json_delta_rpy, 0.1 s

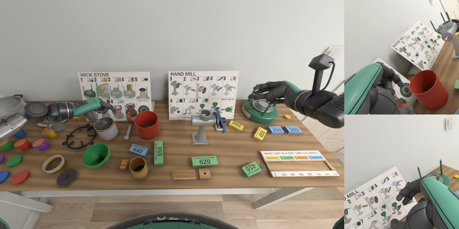R 468 -300 360, 57 59 -57, 71 -70 -1, 36, tips 15 21 124, 24 72 126, 6 72 125, -10 40 66, -21 39 60. L 474 271 231, 25 -33 -91, -68 61 -41, 26, tips 15 -18 124, 16 -75 125, 6 -44 74, -10 -40 66, -21 -39 60. Base. Head 0 46. Camera 81 0 648, 70 0 -72, 0 -100 0

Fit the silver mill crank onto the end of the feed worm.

{"left": {"position": {"x": 0.1, "y": -0.8, "z": -6.3}, "rotation": {"roll": 2.2, "pitch": -0.9, "yaw": -3.0}}}
